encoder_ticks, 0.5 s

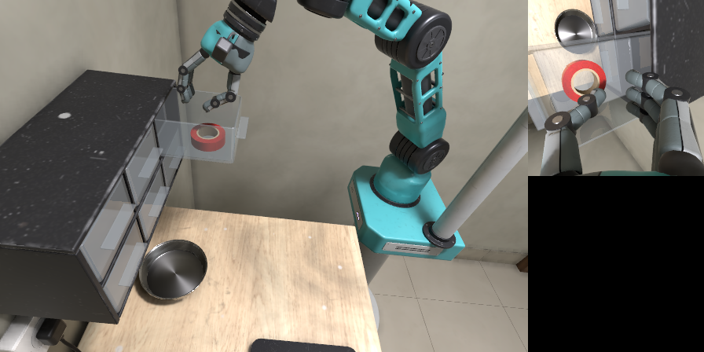R joints -28 29 48 13 72 16, 583 260 423, 48 17 -86, 88 -8 47, 20, tips 0 -18 122, 19 17 123, 0 17 123, -19 17 123. Camera 477 708 679, -3 -73 -68, -99 -5 10
1729,2379,2598,2200,2864,2231,20,0,-18,122,19,17,123,0,17,123,-19,17,123

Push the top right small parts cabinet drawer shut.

1563,2183,2960,2429,2525,2181,20,0,-18,122,19,17,123,0,17,123,-19,17,123
